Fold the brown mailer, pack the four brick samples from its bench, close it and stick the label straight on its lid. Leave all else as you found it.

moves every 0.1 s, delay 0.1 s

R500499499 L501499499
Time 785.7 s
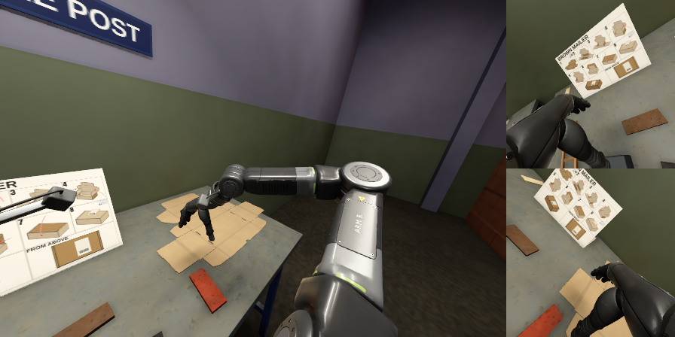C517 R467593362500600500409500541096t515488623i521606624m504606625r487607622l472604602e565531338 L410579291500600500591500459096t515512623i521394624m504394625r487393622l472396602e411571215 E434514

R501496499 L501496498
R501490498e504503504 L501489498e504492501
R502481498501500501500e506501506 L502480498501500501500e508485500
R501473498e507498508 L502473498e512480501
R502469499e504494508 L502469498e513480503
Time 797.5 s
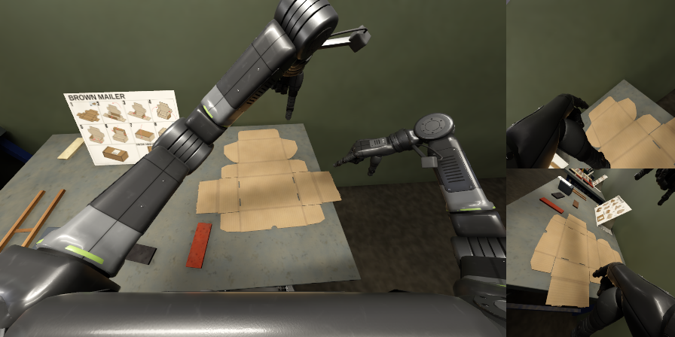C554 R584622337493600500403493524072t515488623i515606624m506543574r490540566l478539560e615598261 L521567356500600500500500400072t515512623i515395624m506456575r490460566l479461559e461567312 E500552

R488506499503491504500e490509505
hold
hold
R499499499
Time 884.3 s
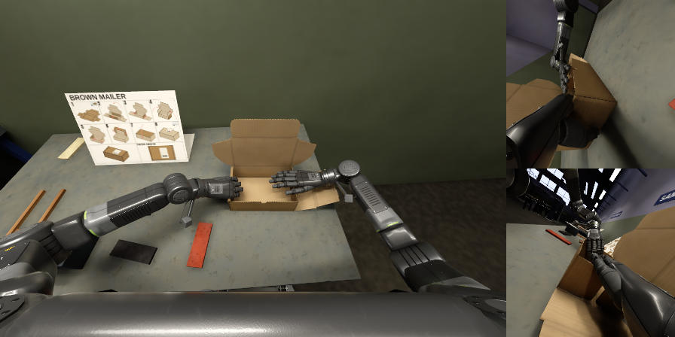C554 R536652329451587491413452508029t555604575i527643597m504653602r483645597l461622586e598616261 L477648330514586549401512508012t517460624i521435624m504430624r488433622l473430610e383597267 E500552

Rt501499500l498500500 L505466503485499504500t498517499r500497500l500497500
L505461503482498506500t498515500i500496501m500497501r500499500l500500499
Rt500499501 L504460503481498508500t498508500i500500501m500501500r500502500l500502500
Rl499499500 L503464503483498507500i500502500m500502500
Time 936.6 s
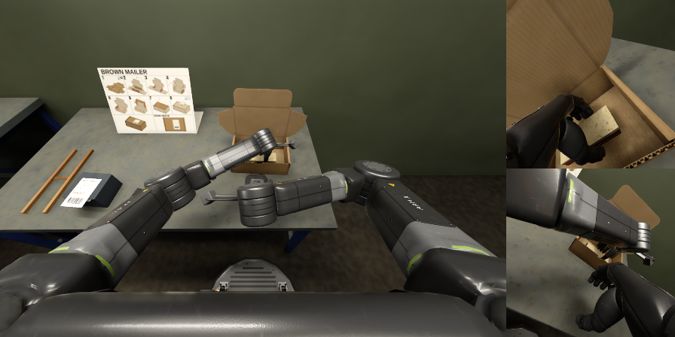C554 R498623309500600500506500600063t515508624i521585625m504586625r487586621l473588609e571590303 L513646373500600500494500400063t515493624i521415625m504415625r487411621l472412609e446595303 E500552

L500485499
L500472498
L500463496
L499458495e493484509
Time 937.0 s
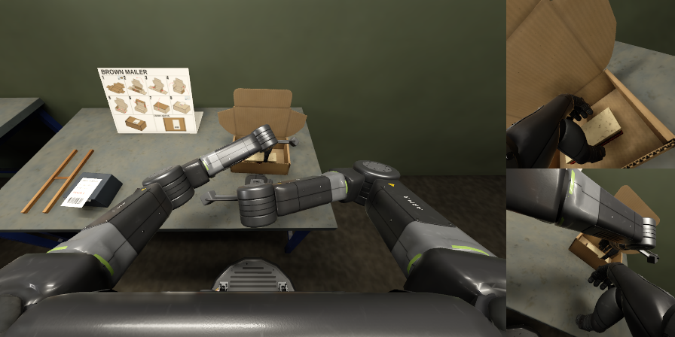C554 R498623309500600500506500600063t515508624i521585625m504586625r487586621l473588609e571590303 L513639373500600500494500400063t515492624i521415625m504415625r487414621l472412609e444593304 E500552

L495459494
L477470490500501500500
L457482484
L444490481500502500500
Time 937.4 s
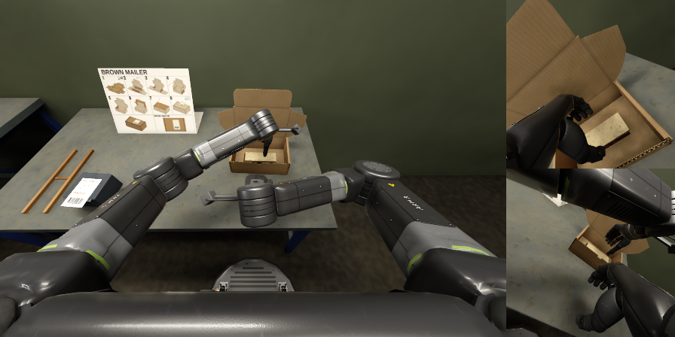C554 R498623309500600500506500600063t515508624i521585625m504586625r487586621l473588609e571590303 L507626370500600501494501400063t515492624i521415625m504415625r487414621l472412609e435590305 E500552

L442492480e443503486
L442493480499502500500e443500483
L443495480499502500500e445499480
L443496479499502501500e446498475
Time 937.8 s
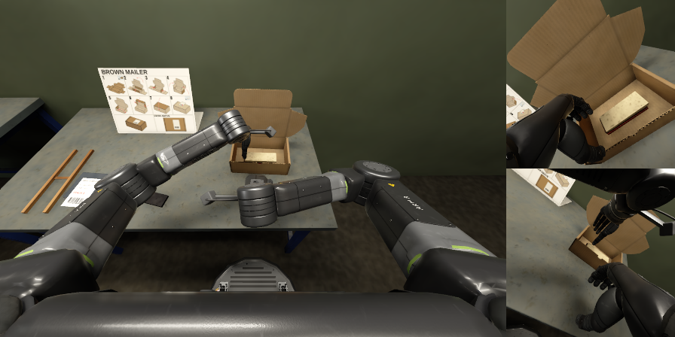C554 R498623309500600500506500600063t515508624i521585625m504586625r487586621l473588609e571590303 L486623363500600501491501400063t515492624i521415625m504415625r487414621l472412609e413591299 E500552

L444497478499502501500e447496472
L444498478499503500500e448493468
L445500477499503500500e449491464
L445500477500503500500
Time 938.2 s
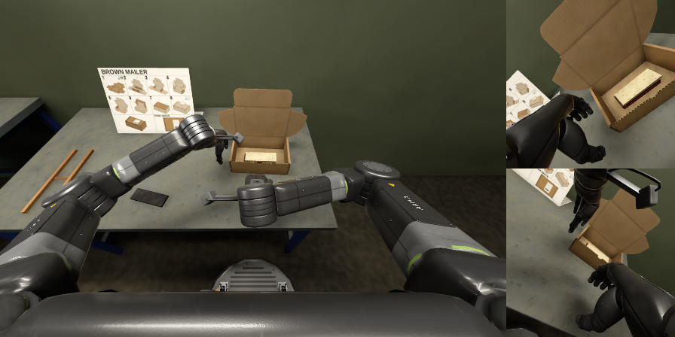C554 R498623309500600500506500600063t515508624i521585625m504586625r487586621l473588609e571590303 L464622355500600500488500401063t515492624i521415625m504415625r487414621l472412609e393589287 E500552

L446501475500503500500
L446503475500504500500
L447503474500504500500
L447504473499503500500
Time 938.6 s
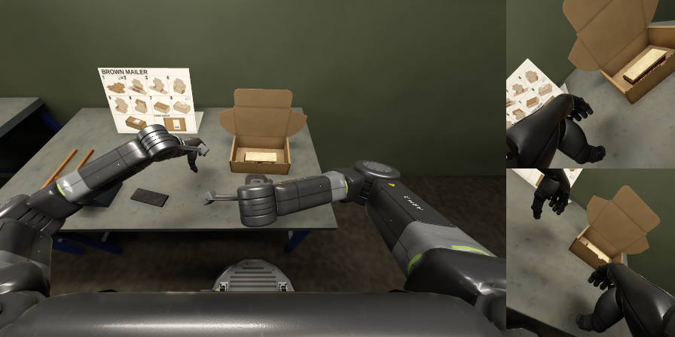C554 R498623309500600500506500600063t515508624i521585625m504586625r487586621l473588609e572590304 L443624346500600501483501401063t515492624i521415625m504415625r487414621l472412609e376582269 E500552

L448504473499503500500
L447504474500503500500
L447504475500503500500
L447505476500503500500
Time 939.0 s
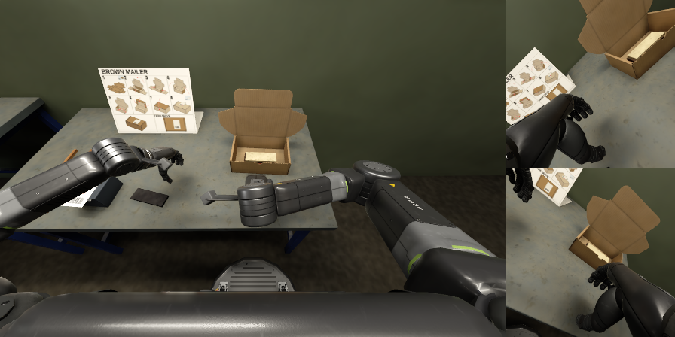C554 R498623309500600500506500600063t515508624i521585625m504586625r487586621l473588609e572590304 L423626336500600500479500402063t515492624i521415625m504415625r487414621l472412609e365568251 E500552

L447506477
L446507478500502500500
L450506481500502501500
L467503488
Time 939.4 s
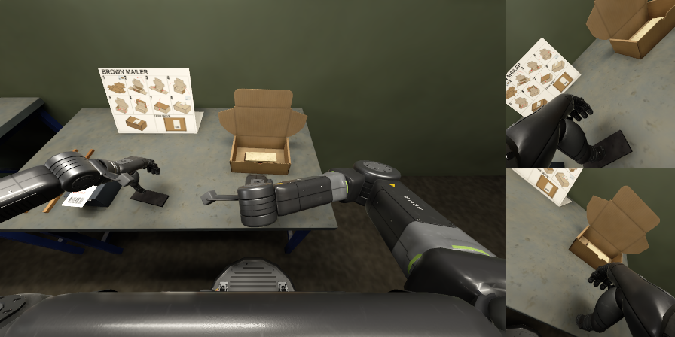C554 R498623309500600500506500600063t515508624i521585625m504586625r487586621l473588609e572590304 L402628328500600500476500403063t515492624i521415625m504415625r487414621l472412609e361551238 E500552

hold
hold
hold
hold
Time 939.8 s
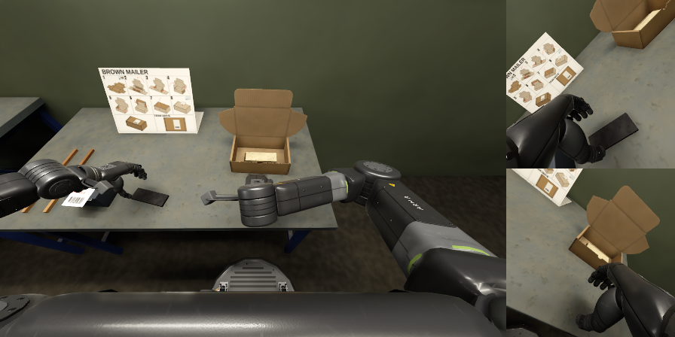C554 R498623309500600500506500600063t515508624i521585625m504586625r487586621l473588609e572590304 L396629326499600501475500403063t515492624i521415625m504415625r487414621l472412609e361549236 E500552

L501501500
L501511500
L501523500499501500500
L501531500
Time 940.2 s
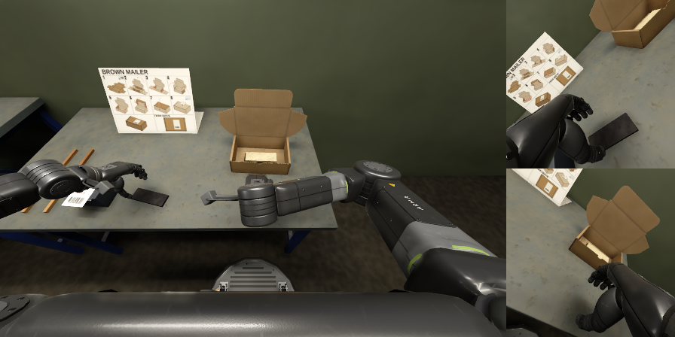C554 R498623309500600500506500600063t515508624i521585625m504586625r487586621l473588609e572590304 L396631326500600500475500403063t515492624i521415625m504415625r487414621l472412609e361551238 E500552

L500532500500501500500
L500532500
L501530500
L501525500
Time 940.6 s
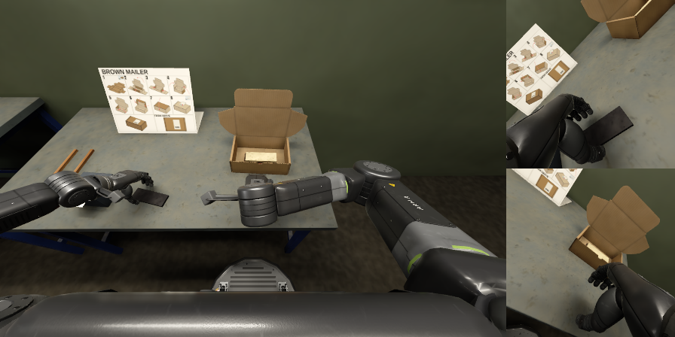C554 R498623309500600500506500600063t515508624i521585625m504586625r487586621l473588609e572590304 L396643326500600500474500403063t515492624i521415625m504415625r487414621l472412609e362556240 E500552

L501518500
L500510500
L501505500
hold
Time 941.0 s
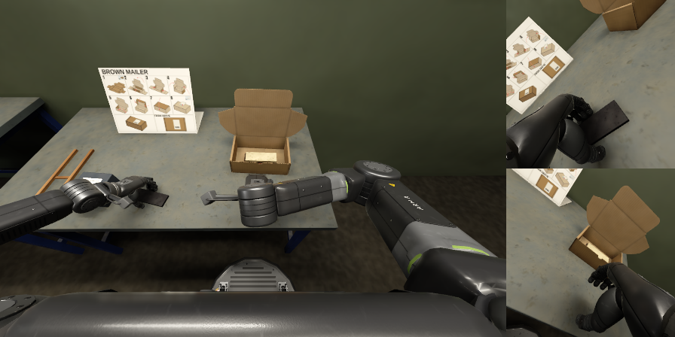C554 R498623309500600500506500600063t515508624i521585625m504586625r487586621l473588609e572590304 L396651326500600500474500403063t515492624i521415625m504415625r487414621l472412609e362562242 E500552

hold
Lt500498500i500503500m500503500r500503500l500503500
Lt500492500i500509500m500508500r500509500l500509500
Lt500488500i500512500m500512500r500512500l500512500
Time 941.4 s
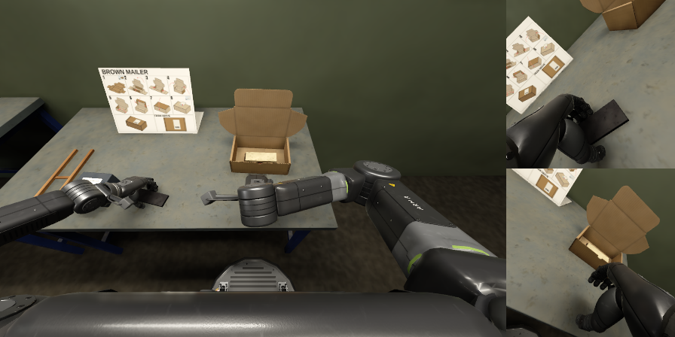C554 R498623309500600500506500600063t515508624i521585625m504586625r487586621l473588609e572590304 L396651326500600500474500403057t515490625i521418625m504417625r487417622l473416609e362562242 E500552

Lt500489500i500501500m500505500r500505500l500504500
Lt500501500i500496500m500505500r500504500l500504500
Lt501485498i500509499m501504499r500502500l500504500
Lt503468492i500520497m501509498r500504499l500504500
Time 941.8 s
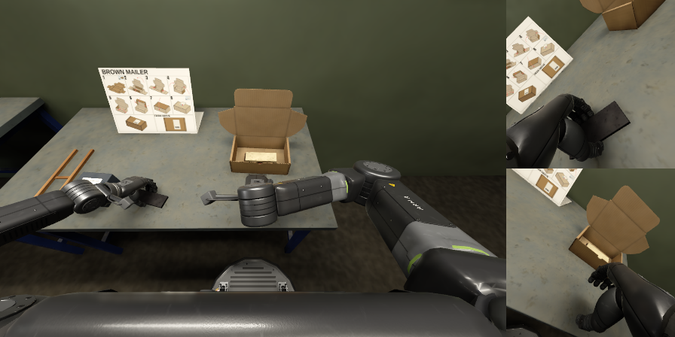C554 R498623309500600500506500600063t515508624i521585625m504586625r487586621l473588609e572590304 L396651326500600500474500403047t515485625i521422625m504423625r487424622l473424609e362562242 E500552

Lt504454483i500526493m501512496r501506499
L501499500t504458485i499522494
L501494500t503460486i499523494m500514496l500503500
L501487500t502465489i499521495m500512497r500505499
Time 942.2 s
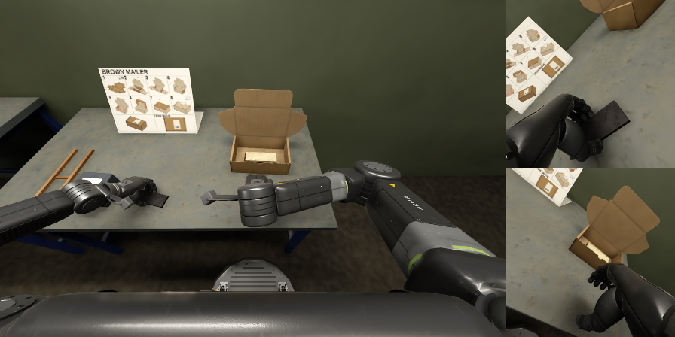C554 R498623309500600500506500600063t515508624i521585625m504586625r487586621l473588609e572590304 L396651326500600500474500403044t517482624i521423625m504424625r488424621l473427609e362562242 E500552

L501473500t500471492i500519497m500511498
L501462500t499476494i500516497m500508498r500503500
L501450500t499481496i500513498m500507499
L501447500t498485497i500510498m500506499r500502500
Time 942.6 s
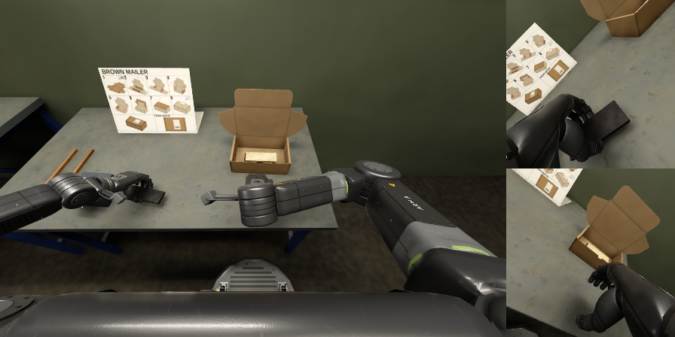C554 R498623309500600500506500600063t515508624i521585625m504586625r487586621l473588609e572590304 L396638326500600500474500403044t516483624i521424626m504424625r487424622l473429609e362554239 E500552

L501462499t498487498i500509499
Lm500505499
Lt500481496i500510498m501506498
L501499501t501477495i500511498m501507498r501503499
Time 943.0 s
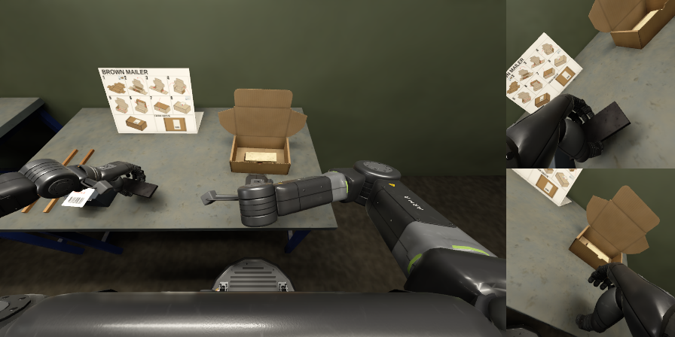C554 R498623309500600500506500600063t515508624i521585625m504586625r487586621l473588609e572590304 L396629326500600500474500403045t515485624i521425626m504424626r487424622l473429609e361549237 E500552

Lt501476495i500512498
L512497505500499500500t501474494i499514497m500508498
L531495513500497500500
L547494520500496500500t502474494
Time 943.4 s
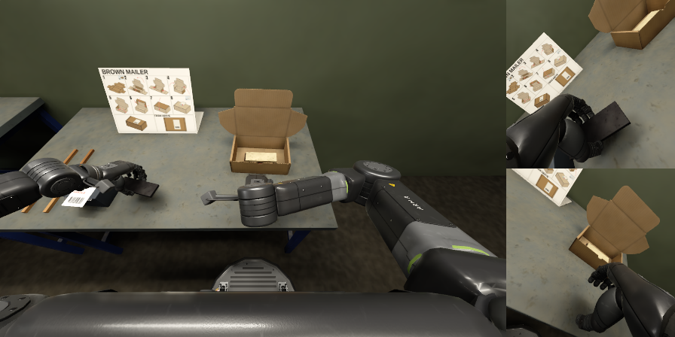C554 R498623309500600500506500600063t515508624i521585625m504586625r487586621l473588609e572590304 L400628328500600500475500403044t515484624i521425625m504424625r488424621l473429609e362553239 E500552

L553494523500495500500e507542533
R501500500 L554494523500495500500r500503500
L553495522500495500500
L554495522500495500500t501475495
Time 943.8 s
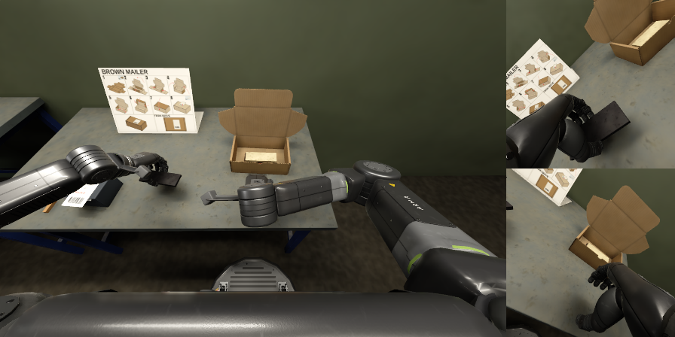C554 R498623309500600500506500600063t515508624i521585625m504586625r487586621l473588609e572590304 L420627336500600500482500402044t515484624i521424625m504424625r488425622l473429609e365569252 E500552

L554493522501496500500
L553492522501496501500t501476495i500513498
L552492521500496501500t501477495
L553491521500497500500i500512498m500507498e537522547
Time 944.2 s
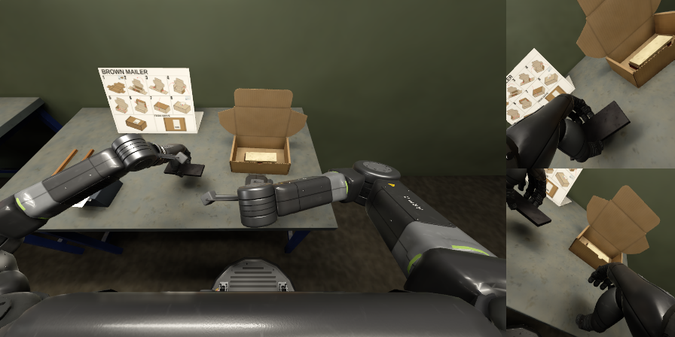C554 R498623309500600500506500600063t515508624i521585625m504586625r487586621l473588609e572590304 L440625345500600500488500401045t515484624i521424626m504424625r488425622l473429609e377583270 E500552

L554491521500497500500t500478496e540517545
L553492521e542513542
L554493521500498500500e545511540
L553495521
